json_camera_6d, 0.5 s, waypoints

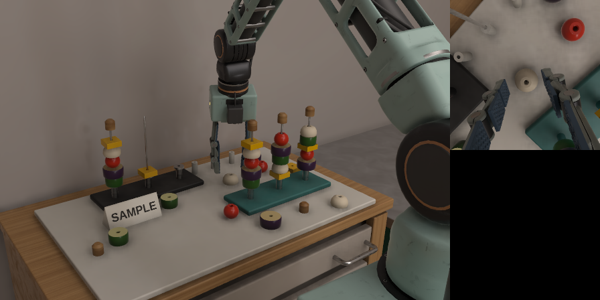R 13 28 1140, -2 85 53, 99 -4 10, 49. Base. Camera 517, 0 -93 -37
{"arm": {"position": [0.013, 0.028, 1.140], "rotation": [-0.103, -0.530, 0.842, 0.994, -0.037, 0.099], "gripper": 0.049}, "base": [0.000, 0.000, 0.000]}

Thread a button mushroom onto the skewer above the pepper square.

{"arm": {"position": [0.013, 0.054, 1.148], "rotation": [-0.104, -0.531, 0.841, 0.994, -0.037, 0.099], "gripper": 0.049}, "base": [0.000, 0.000, 0.000]}
